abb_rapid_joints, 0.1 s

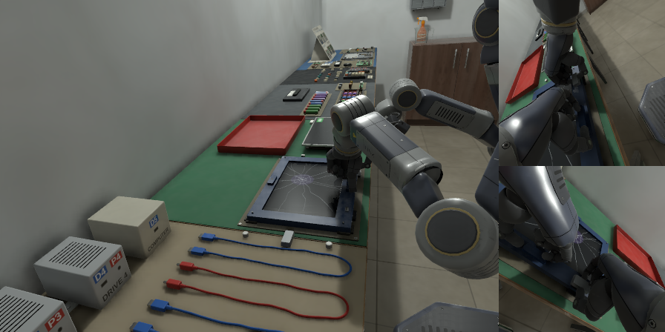R joints 55 -14 -69 120 -19 -78 7, 398 -109 13, 0 0 -100, 100 0 0, 6, tips 18 32 107, 18 62 109, 7 44 69, -10 40 61, -21 39 55. L joints 35 42 -78 100 56 -76 -24, 397 7 21, -2 9 -100, -21 97 9, 18, tips 16 -24 107, 17 -70 106, 7 -43 74, -10 -40 66, -22 -39 59. Torso joints 550. Base. Camera 355 759 444, 34 -84 -42, -94 -33 -10
T_ROB_R: MoveAbsJ [54.6,-13.9,-69.0,120.3,-18.8,-77.6,7.1], vmax, fine, tool0;
T_ROB_R: g_MoveTo 6.4;
T_ROB_R: Set_thumb [17.6,31.5,106.6];
T_ROB_R: Set_index [17.8,61.9,108.7];
T_ROB_R: Set_middle [6.7,44.0,69.1];
T_ROB_R: Set_ring [-9.5,40.2,61.1];
T_ROB_R: Set_little [-20.5,39.3,55.3];
T_ROB_L: MoveAbsJ [34.8,42.4,-78.3,100.4,56.0,-76.4,-23.9], vmax, fine, tool0;
T_ROB_L: g_MoveTo 18.1;
T_ROB_L: Set_thumb [16.5,-23.6,106.6];
T_ROB_L: Set_index [17.1,-70.0,106.2];
T_ROB_L: Set_middle [6.6,-43.3,73.8];
T_ROB_L: Set_ring [-9.8,-40.4,66.1];
T_ROB_L: Set_little [-21.6,-39.4,59.4];
Set_torso [550.1];
Set_base [0.0,0.0,0.0];

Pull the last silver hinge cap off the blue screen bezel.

T_ROB_R: MoveAbsJ [54.8,-13.6,-69.5,120.4,-18.9,-78.0,7.5], vmax, fine, tool0;
T_ROB_R: g_MoveTo 0.0;
T_ROB_R: Set_thumb [20.1,52.7,94.0];
T_ROB_R: Set_index [22.9,39.0,93.7];
T_ROB_R: Set_middle [6.7,44.0,67.2];
T_ROB_R: Set_ring [-9.6,40.2,59.4];
T_ROB_R: Set_little [-20.5,39.3,53.5];
T_ROB_L: MoveAbsJ [35.1,41.6,-79.2,99.5,55.2,-75.9,-24.7], vmax, fine, tool0;
T_ROB_L: g_MoveTo 18.2;
T_ROB_L: Set_thumb [16.5,-23.5,106.7];
T_ROB_L: Set_index [16.6,-70.5,107.7];
T_ROB_L: Set_middle [6.6,-43.3,73.9];
T_ROB_L: Set_ring [-9.8,-40.5,66.3];
T_ROB_L: Set_little [-21.3,-39.3,58.7];
Set_base [-0.1,0.0,0.0];
